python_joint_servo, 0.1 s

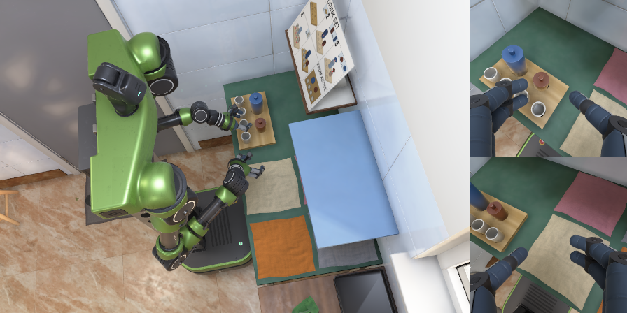R joints -36 -27 128 42 -67 73, 328 34 243, 53 34 -78, 54 -84 0, 55, tips 0 -36 146, 12 35 146, -12 35 146. L joints 7 -50 138 36 -42 80, 322 244 257, 58 34 -74, 50 -86 0, 53, tips 0 35 145, 12 -35 146, -12 -35 146. Torso joints 758. Base. Camera 350 -611 1825, -6 40 -91, 98 -16 -13
right.servo_j([-0.620, -0.469, 2.232, 0.734, -1.176, 1.277])
right.gripper.move(0.055)
right.move_thumb(0.000, -0.036, 0.146)
right.move_index(0.012, 0.035, 0.146)
right.move_middle(-0.012, 0.035, 0.146)
left.servo_j([0.123, -0.877, 2.412, 0.623, -0.727, 1.398])
left.gripper.move(0.053)
left.move_thumb(0.000, 0.035, 0.145)
left.move_index(0.012, -0.035, 0.146)
left.move_middle(-0.012, -0.035, 0.146)
torso.move(0.758)
base.move(0.000, 0.000, 0.000)

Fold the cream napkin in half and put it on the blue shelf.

right.servo_j([-0.609, -0.475, 2.231, 0.727, -1.168, 1.248])
right.gripper.move(0.054)
right.move_middle(-0.012, 0.036, 0.146)
left.servo_j([0.119, -0.874, 2.407, 0.623, -0.724, 1.373])
